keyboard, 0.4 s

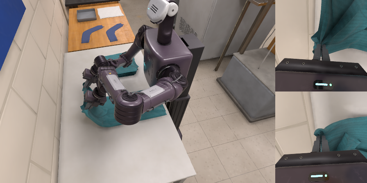R -334 784 710, -58 80 -15, 77 60 20, 4. L -290 783 538, -59 79 -15, 77 61 19, 3. Base. Camera 987, -1 76 65, 100 1 0

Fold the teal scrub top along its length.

R> d29 r21 w8 k1 j5 x2 L> d30 r21 w8 k1 j4 x3
